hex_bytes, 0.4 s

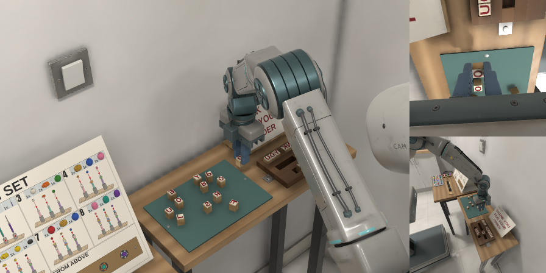R 60 993 1097, 0 100 -1, 63 0 -77, 16. Base. Camera 1056, -2 64 76, 100 3 0

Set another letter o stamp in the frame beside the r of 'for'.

C3B9247D4800800800FFF800800800
